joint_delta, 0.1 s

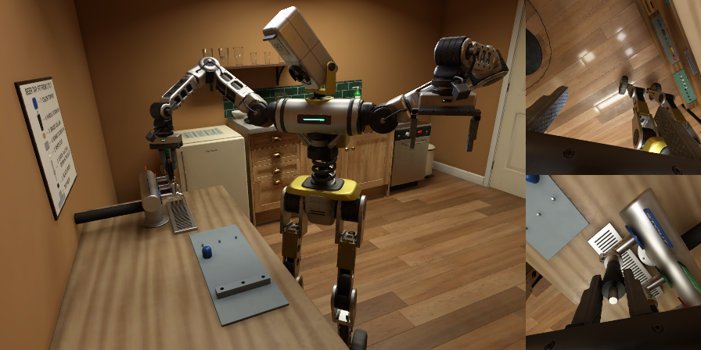R joints 16 128 -41 109 -58 62 152, 273 -517 268, 0 0 -100, 34 -94 0, 26. L joints 1 119 19 108 124 -98 25, 331 374 423, 0 0 -100, 0 -100 0, 110. Torso joints 479. Base. Camera 1198 307 641, -85 -40 -34, -41 91 -5

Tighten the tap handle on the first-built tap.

R496501503500498501503515 B500500500
